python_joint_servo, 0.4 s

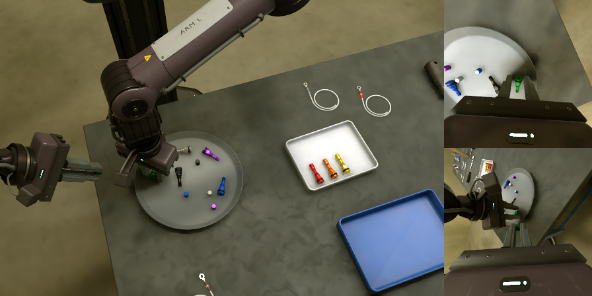R joints 105 71 -124 110 -38 34 -74, 439 -182 112, 0 73 -68, 50 -59 -63, 9. L joints 93 -4 -113 82 -67 6 -48, 430 -75 21, 0 0 -100, -69 -72 0, 26. Torso joints 724. Base. Camera 837 -70 824, -45 17 -88, 32 95 1
right.servo_j([1.831, 1.247, -2.171, 1.918, -0.655, 0.589, -1.295])
right.gripper.move(0.009)
left.servo_j([1.622, -0.066, -1.971, 1.424, -1.177, 0.105, -0.830])
left.gripper.move(0.026)
torso.move(0.724)
base.move(0.000, 0.000, 0.000)

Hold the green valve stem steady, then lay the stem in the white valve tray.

right.gripper.move(0.000)
left.servo_j([1.618, -0.068, -1.974, 1.421, -1.175, 0.104, -0.831])
left.gripper.move(0.000)
